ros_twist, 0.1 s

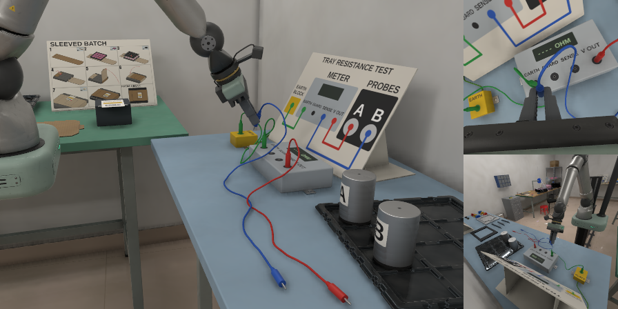R 612 -60 938, 53 4 -85, -25 -95 -21, 10. Camera 253 -1042 1192, 28 91 -32, 96 -29 0

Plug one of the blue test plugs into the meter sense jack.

twist: {linear: {x: 0.048, y: -0.140, z: -0.022}, angular: {x: -0.42, y: -0.40, z: 0.43}}
gripper: {position: 0.000}
